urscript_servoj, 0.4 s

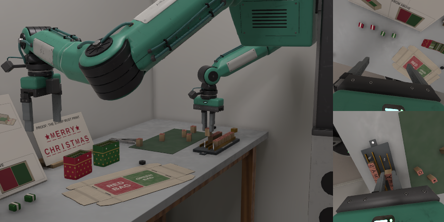R joints -2 66 -39 112 49 -65 -35, 350 -416 77, 0 0 -100, 96 -27 1, 20. L joints 41 42 -46 94 56 -98 36, 593 303 234, 0 0 -100, 0 -100 0, 110. Torso joints 828. Base. Camera -117 1284 486, 35 -92 -19, -94 -35 -1
servoj([-0.0368, 1.1573, -0.6811, 1.9480, 0.8470, -1.1411, -0.6163]) # right
rq_move(209) # right
servoj([0.7193, 0.7302, -0.7981, 1.6459, 0.9794, -1.7130, 0.6284]) # left
rq_move(0) # left
set_torso([0.828])
set_base([0.000, 0.000, 0.0000])

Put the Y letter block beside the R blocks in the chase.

servoj([-0.0263, 1.1286, -0.7156, 1.9142, 0.8214, -1.1208, -0.7115]) # right
rq_move(255) # right
set_base([0.000, 0.000, 0.0004])
